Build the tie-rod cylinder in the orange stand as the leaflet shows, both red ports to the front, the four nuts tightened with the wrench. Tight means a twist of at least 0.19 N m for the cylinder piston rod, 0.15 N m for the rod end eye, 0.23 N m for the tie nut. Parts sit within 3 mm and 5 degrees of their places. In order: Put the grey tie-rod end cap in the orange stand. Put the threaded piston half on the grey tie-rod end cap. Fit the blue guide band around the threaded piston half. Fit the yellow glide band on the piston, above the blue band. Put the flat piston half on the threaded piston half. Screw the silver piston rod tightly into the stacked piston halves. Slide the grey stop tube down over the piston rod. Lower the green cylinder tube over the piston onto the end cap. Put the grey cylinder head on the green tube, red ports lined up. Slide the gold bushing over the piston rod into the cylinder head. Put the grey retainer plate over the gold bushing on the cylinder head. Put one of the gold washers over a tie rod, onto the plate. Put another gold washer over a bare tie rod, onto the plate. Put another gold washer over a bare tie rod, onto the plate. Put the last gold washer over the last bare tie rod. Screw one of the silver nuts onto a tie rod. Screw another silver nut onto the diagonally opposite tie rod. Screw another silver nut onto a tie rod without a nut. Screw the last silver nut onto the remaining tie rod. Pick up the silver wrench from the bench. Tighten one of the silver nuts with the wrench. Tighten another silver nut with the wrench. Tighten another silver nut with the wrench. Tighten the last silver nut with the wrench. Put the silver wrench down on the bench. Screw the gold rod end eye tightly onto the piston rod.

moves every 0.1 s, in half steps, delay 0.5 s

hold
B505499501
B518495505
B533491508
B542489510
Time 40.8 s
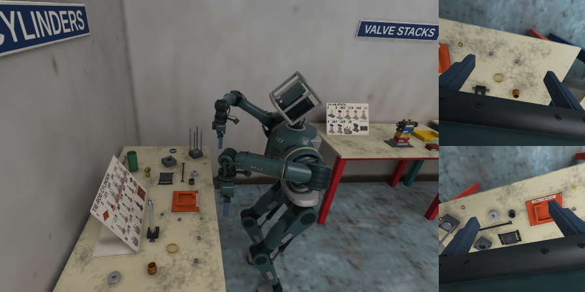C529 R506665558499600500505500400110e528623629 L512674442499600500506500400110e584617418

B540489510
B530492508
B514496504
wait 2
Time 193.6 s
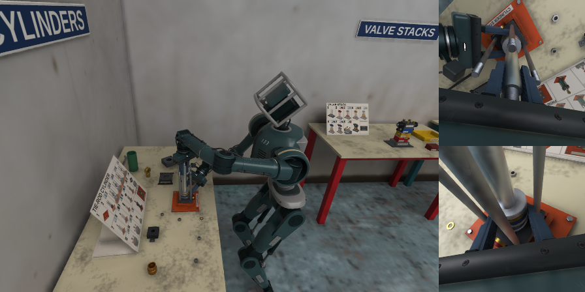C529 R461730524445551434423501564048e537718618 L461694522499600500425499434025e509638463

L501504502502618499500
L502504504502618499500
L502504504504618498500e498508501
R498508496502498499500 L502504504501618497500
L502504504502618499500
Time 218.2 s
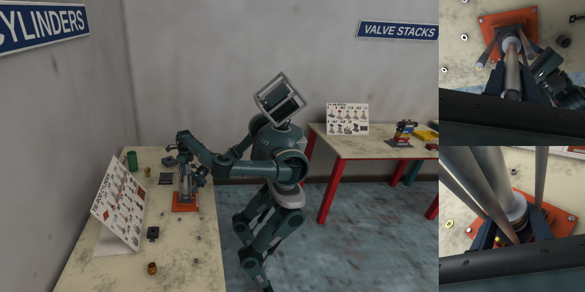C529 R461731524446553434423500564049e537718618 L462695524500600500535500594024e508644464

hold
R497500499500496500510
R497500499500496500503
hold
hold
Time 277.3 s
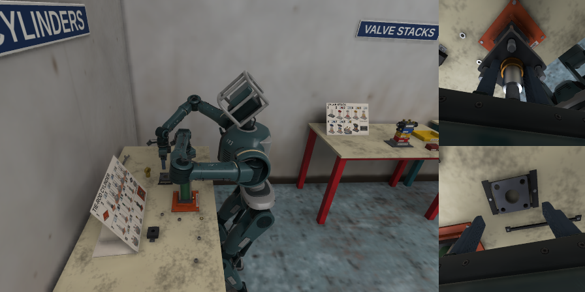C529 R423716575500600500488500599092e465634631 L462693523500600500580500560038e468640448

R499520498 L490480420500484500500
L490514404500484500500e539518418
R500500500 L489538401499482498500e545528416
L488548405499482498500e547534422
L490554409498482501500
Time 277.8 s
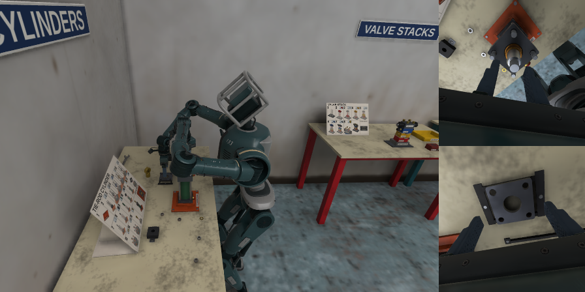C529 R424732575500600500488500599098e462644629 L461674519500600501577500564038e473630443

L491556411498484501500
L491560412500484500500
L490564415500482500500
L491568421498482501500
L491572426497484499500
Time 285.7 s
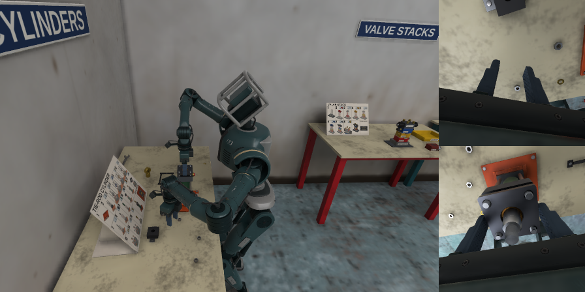C529 R461691523499600500488500599080e460615595 L455719459500600500540500592038e506655405

R501502502500500500510
hold
hold
hold
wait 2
R499472498
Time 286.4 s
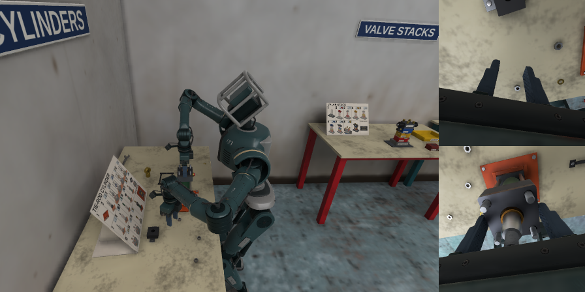C529 R461693523499600500488500599084e460616595 L455719459500600500540500592038e506655405

R498442501500502500500e517472510
R497424508500510500500
R495418519500518500500
R493422544500522500500
R490432569500526500500
R486446586500528500500
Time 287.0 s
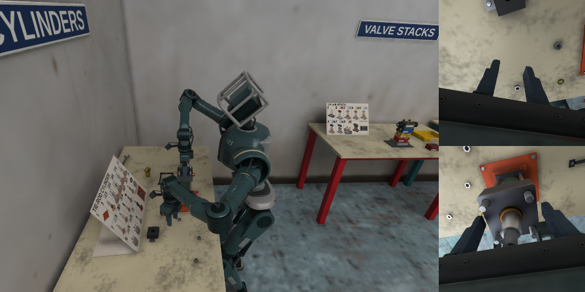C529 R461691523499600500488500599090e460615596 L455719459500600500540500592038e506655405

R483458594502528499500
R483470598502526499500
R484480600502528499500e546512583
R483488605502528499500e547518580
R483494605502526499500e546528578
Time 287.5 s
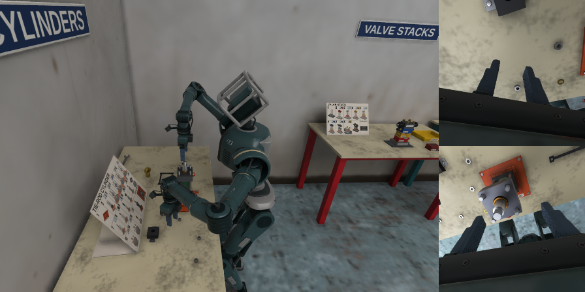C529 R459668535499600499508501600090e470606613 L455719459500600500540500592038e506655405

R483504605502526499500
R482514603502528499500
R482524601503528501500
R484532600503528501500
R484540596502528499500
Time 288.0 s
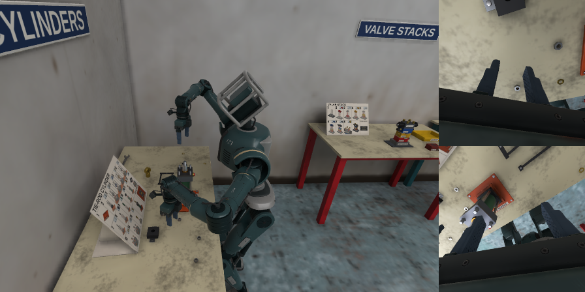C529 R455662563499600499534501594090e482611636 L455718459500600500540500592038e506655405

R485550593502528499500e542554543
R485558589503528501500e545554540
R486560586503526501500
R487566582502526499500
R485572578500528500500
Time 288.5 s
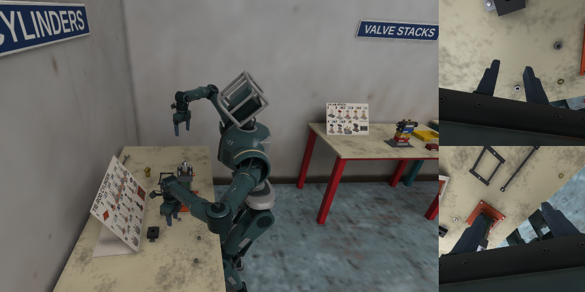C529 R451666588499600499555501584090e492623651 L455719459500600500540500592038e506655405

R488574574501528502500
R490574574503528501500
R489576572502526499500
R488576570500526500500
R489576572501528502500
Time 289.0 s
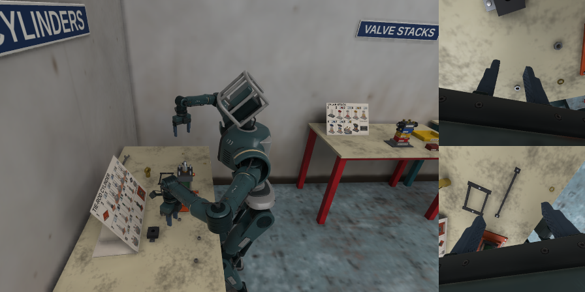C529 R446684614500600499576500565090e505642662 L455719459500600500540500592038e506655405

R489576572503528501500
R489576572502526499500
R487576568500526500500
R490578563501528502500
R493578555501526502500
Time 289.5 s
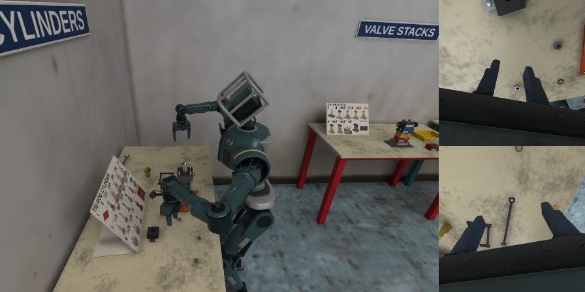C529 R443705634500600499591500542090e512651665 L455719459500600500540500592038e506655405

R495568535501516502500e483506496
R497554514501508502500
R499530503
R500508500500502500500
hold
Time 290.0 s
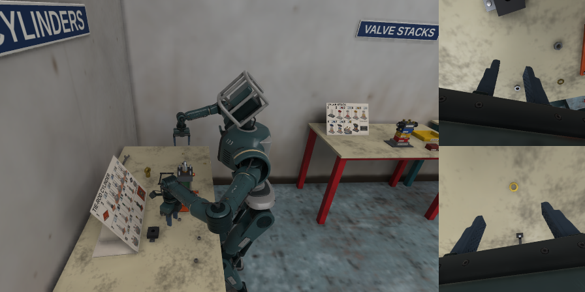C529 R440727653500600500598500517090e511652664 L455719459500600500540500592038e506655405

hold
R505516496500500500491
R512532493
R511536495
R504530498500500500491e491506499
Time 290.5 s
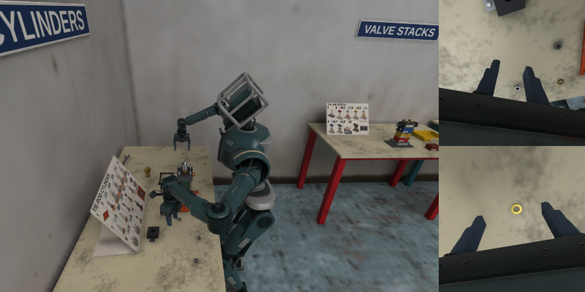C529 R439736656500600500599500511090e508653664 L455719459500600500540500592038e506655405

R500518500e496508500 Le501504502
R500506500500500500491
hold
R500502500500500500491
hold
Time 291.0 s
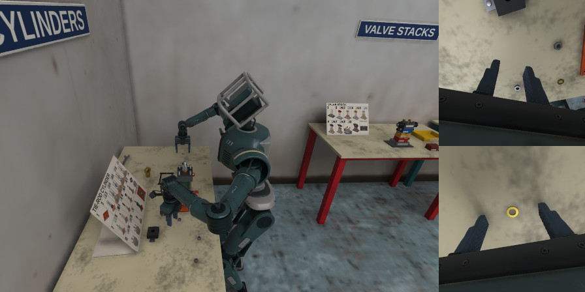C529 R441743656500600500599500511076e507654663 L455719459500600500540500592038e506656405

R500502500500500500491
hold
R501502502500500500491
hold
hold
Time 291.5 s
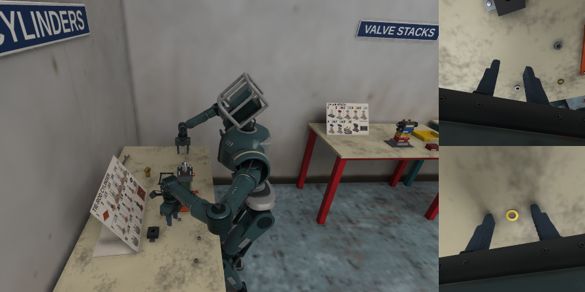C529 R441744655500600500599500511054e507654664 L455719459500600500540500592038e506656405

R498502501500500500497
hold
R500502500500500500497
hold
R500502500500500500497
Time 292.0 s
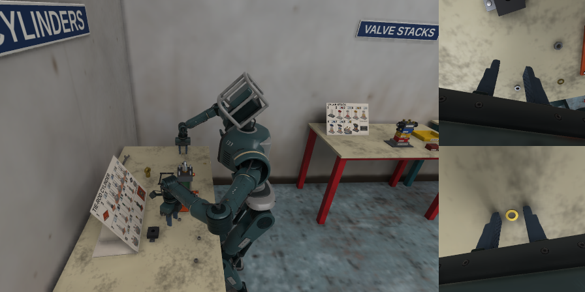C529 R441744655500600500599500511036e507654664 L455719459500600500540500592038e506656405

hold
R500502500500500500497
hold
R500502500500500500497
hold
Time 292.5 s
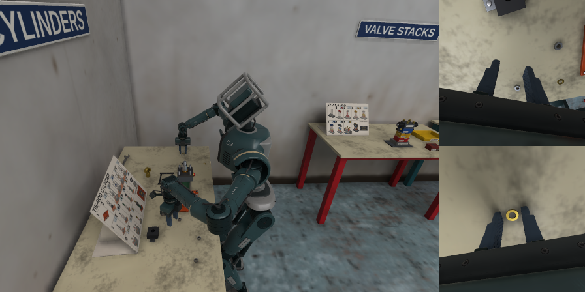C529 R441744655500600500599500511030e507654664 L455719459500600500540500592038e506656405

R500502500500500500497
hold
R500502500500500500497
hold
hold
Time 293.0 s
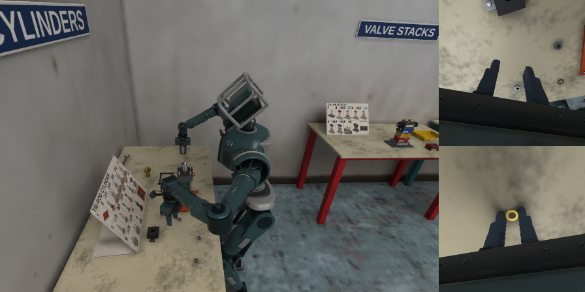C529 R441744655500600500599500511021e507654664 L455719459500600500540500592038e506656405

hold
R501478493500498500500
R502454480500492500500
R502440454500486500500
R506442426500482500500
R507446413500478500500
R507450408499476498500
R508452406499478498500
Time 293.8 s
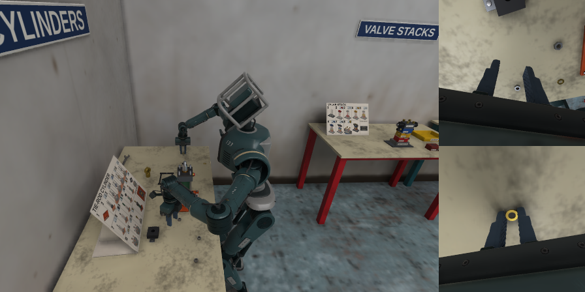C529 R441740654500600500599500513019e510655664 L455719459500600500540500592038e506656405

R508454406500478500500
R508454406500478500500
R508454406497478499500
R508454406497478499500
R509454407500478500500
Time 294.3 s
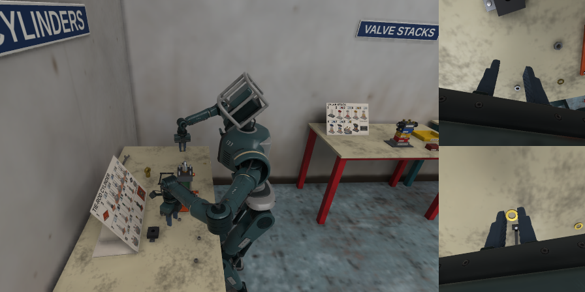C529 R443725633500600500595500531019e509653664 L455719459500600500540500592038e506656405

R508456406500478500500
R508456406499478498500
R509454407499478498500
R509454407497478499500
R508454406497476499500
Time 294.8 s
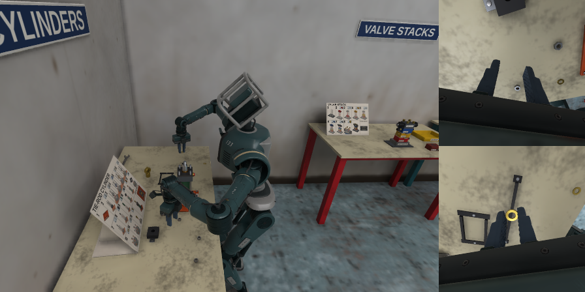C529 R445714609499600500587500549019e499648661 L455719459500600500540500592038e506656405

R506454406500476500500
R506454406500478500500
R508454406498478501500
R509456407498478501500
R507456408500478500500
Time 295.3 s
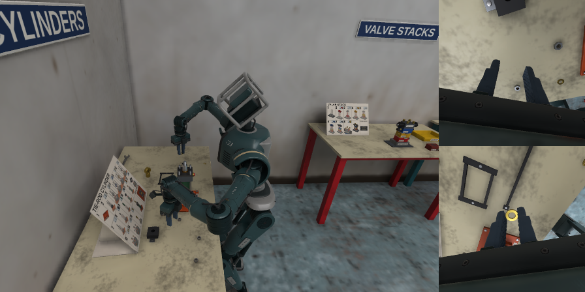C529 R448700581500600500573500568019e479637646 L455719459500600500540500592038e506656405

R506456406499478498500
R508458406497478499500
R508472410498480501500
R506488422498482501500
R503512451500488500500
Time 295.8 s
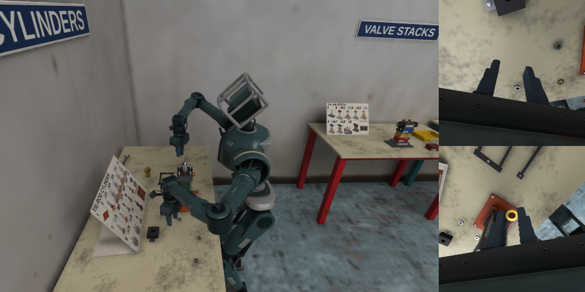C529 R451687555499600501557500582019e465627625 L455719459500600500540500592038e506656405

R502528480
R500522496
R500508500498500501500
hold
hold
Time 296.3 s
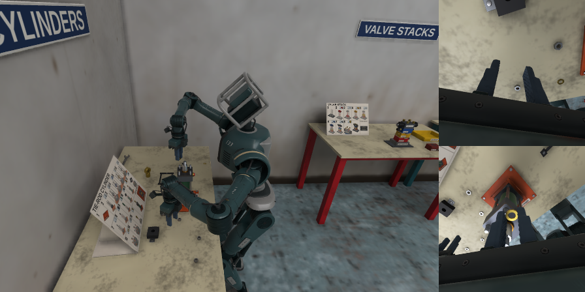C529 R453679531500600500540500592019e458624605 L455719459500600500540500592038e506656405

R503504501
R504508500
R503508501
hold
hold
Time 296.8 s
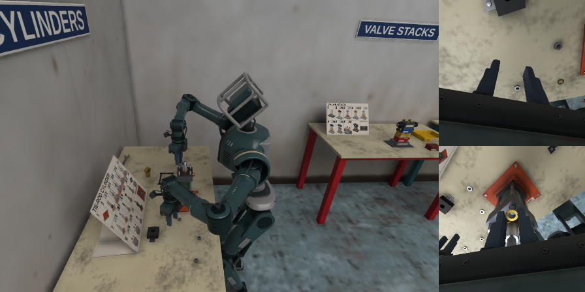C529 R453683530499600500540500592019e458625605 L455719459500600500540500592038e506656405

hold
R499502498499500503500
R499506498
R500508500
R500510500
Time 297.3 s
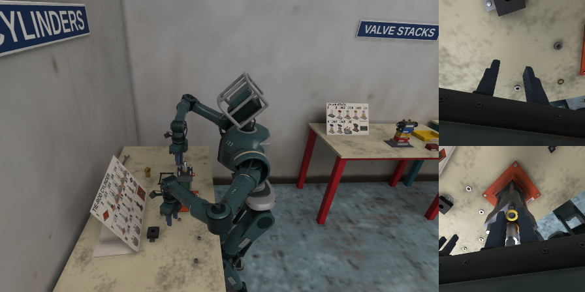C529 R453685530499600500540500592019e457625605 L455719459500600500540500592038e506656405

R500512500
R500514500
R500522500
R500524500
R500516500
R500506500
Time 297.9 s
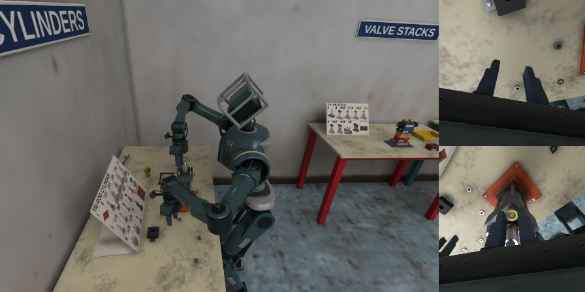C529 R453686530498600500540501592019e457626605 L455719459500600500540500592038e506656405

hold
hold
R500502500500500500506
hold
hold
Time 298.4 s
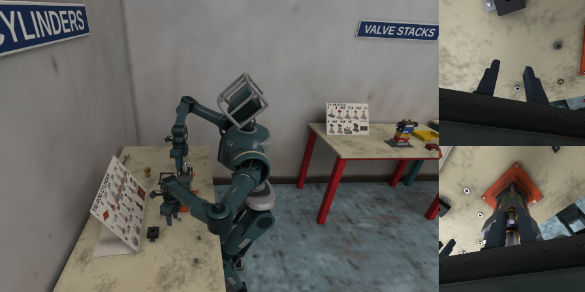C529 R453691530498600500540501592019e456628605 L455719459500600500540500592038e506656405

hold
hold
hold
R499474503
R498448512500502500500
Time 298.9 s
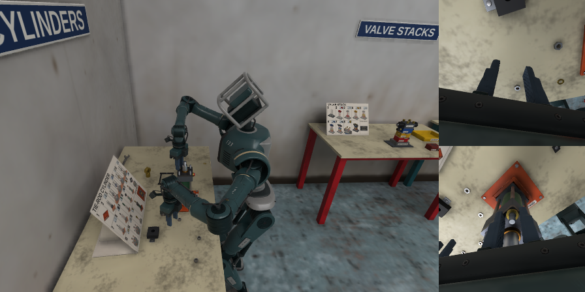C529 R453691530498600500540501592025e456628605 L455719459500600500540500592038e506656405

R499450539500508500500e521470539
R498468572500516500500e527484569
R496490595502520499500e533502588
R497508601501520497500
R498528598499520498500
R499546596500522500500
R499560590502522499500
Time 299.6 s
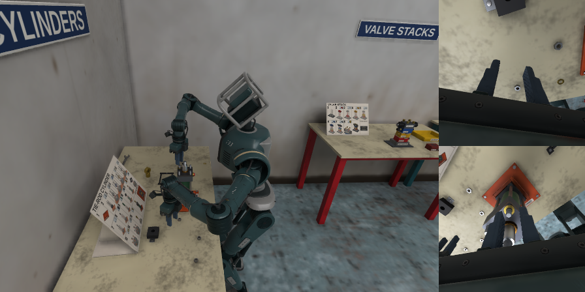C529 R453682536498600500544501590025e460624613 L455718459500600500540500592038e506655405

R498566583502520499500
R498570579502520499500
R498574577502520499500
R499576574500520500500e547540545
R499576570500520500500e548534541
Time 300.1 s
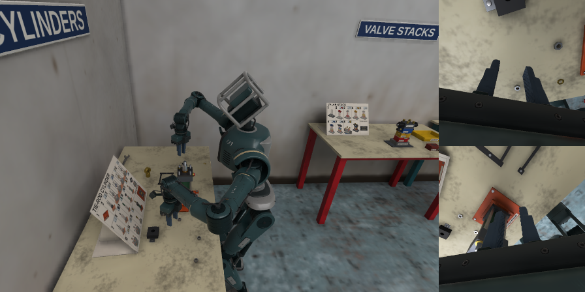C529 R452689563499600499561501579025e471632638 L455719459500600500540500592038e506655405

R501566558500518500500
R500552546500514500500
R499528524
R500508506502502499500
R500500500
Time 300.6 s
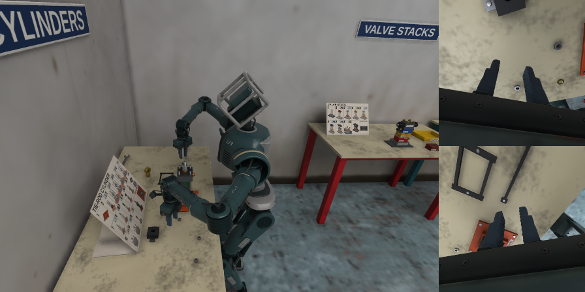C529 R451709584500600500575500566025e484644652 L455719459500600500540500592038e506655405

hold
B499500500
B495496500
B487489500
B479482499
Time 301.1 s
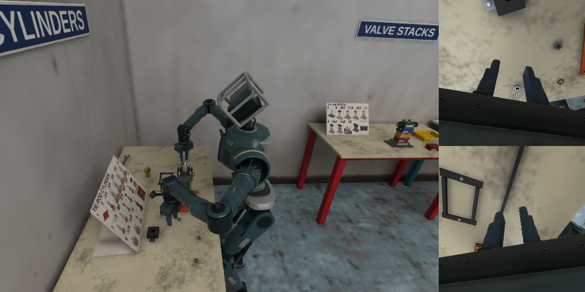C529 R451719592500600500580500560025e488648655 L455719459500600500540500592038e506655405

B471476499
B466472499
B463469500
B462468499
B462469499
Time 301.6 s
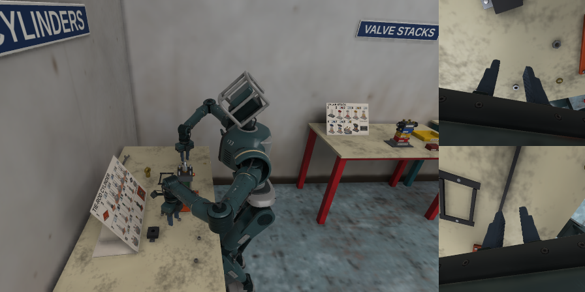C529 R454719595500600501580499560025e493647660 L458719463500600500540500592038e511655410

B466472499
B472476500
B479482500
B487489500
hold
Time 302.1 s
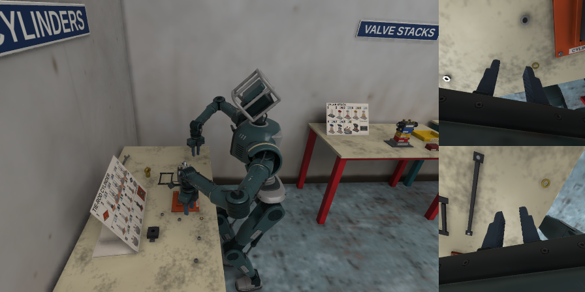C529 R473719614500600500581500559025e512647679 L476719482500600500540500592038e529655429

hold
hold
hold
hold
hold
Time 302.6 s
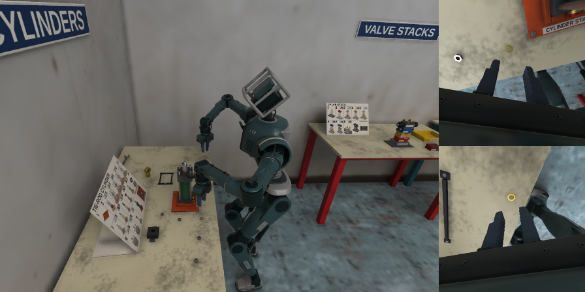C529 R484719626500600500581500559025e521647688 L487718493500600500540500592038e537655438

L500504500500500500497
L501522502
L502544504
L500560504
L500564504
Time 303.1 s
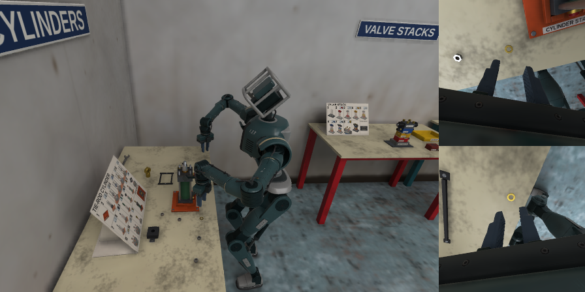C529 R483719626500600500581500559025e521647688 L486719493500600500540500592038e537655438

L502554504
L501540502
L501522502
hold
L500498500500498500500
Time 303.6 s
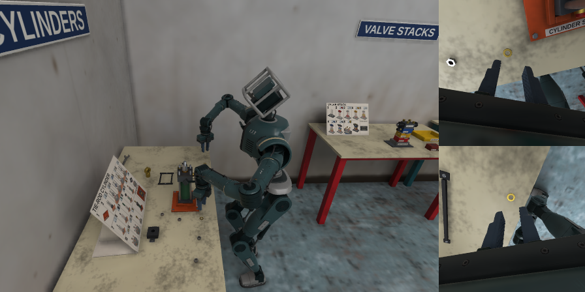C529 R483719626500600501581500559025e521647688 L486729494500600500540500591035e536660439

L500498500
hold
hold
hold
L498500501
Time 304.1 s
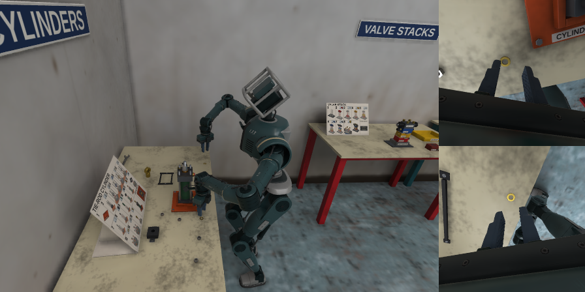C529 R483719626500600500581500559025e521647688 L487736494500600500540500592035e535662440

L497500499
hold
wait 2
L502520488
L502540480498502501500
L502542484
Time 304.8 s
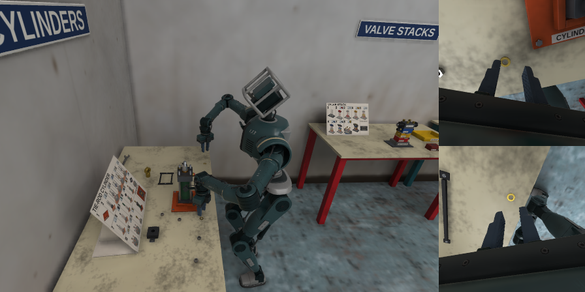C529 R483719626500600500581500559025e521647688 L486736494500600500540500592035e535662440

L500534496
L500520500
hold
hold
hold
L500508500500500500497
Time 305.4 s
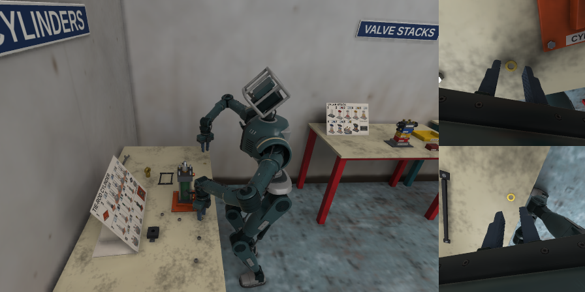C529 R483719626500600501581500559025e521647688 L486743491500600499540501591035e536665440

hold
L500506500500500500497
hold
L500506500499500498497
hold
L500508500500500500497
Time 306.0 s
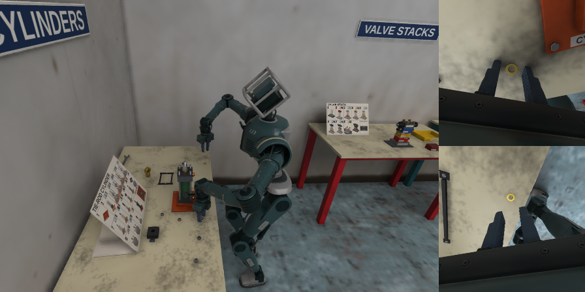C529 R484719626500600500581500559025e521647688 L486744491499600500541500591032e536665440

hold
L502508499500500500497
hold
L502506499499500498497
hold
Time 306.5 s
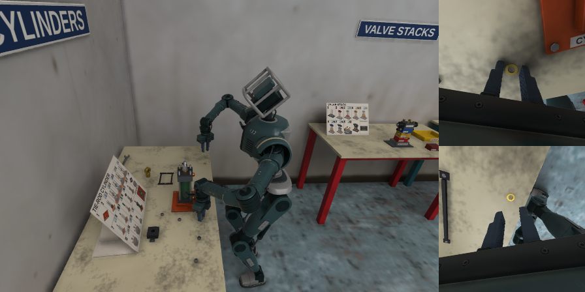C529 R484719626500600500581500559025e521647688 L486744491500600500541500591026e535665440

hold
hold
hold
hold
L500482500
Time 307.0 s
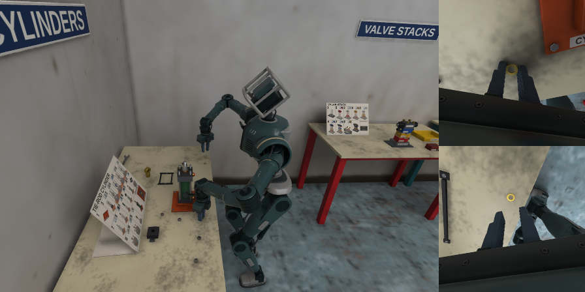C529 R484719626500600500581500559025e521647688 L486744491500600500541500591019e536665440

L500452500e504476494
L495422504e502466495
L495408509e502464495
L490402513
L488402518500500500500
L486402523
L482404525
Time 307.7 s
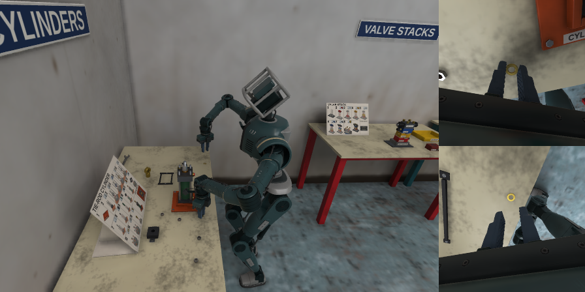C529 R483719626500600501581500559025e521648688 L486737491500600500541500591019e536663439

L479406528
L479406533e468458522
L476408536
L474414541
L467424551
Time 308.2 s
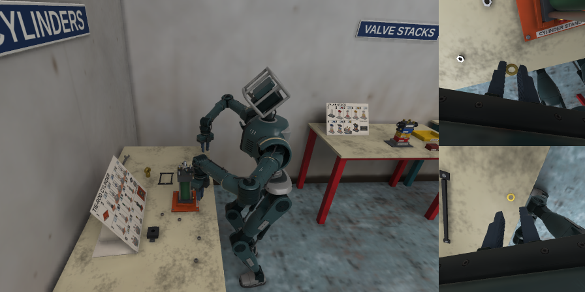C529 R483719626500600501581500559025e521648688 L483707497499600500541501591019e533652440

L461436558
L463466557
L469498550e465488541
L480522530
L491532510
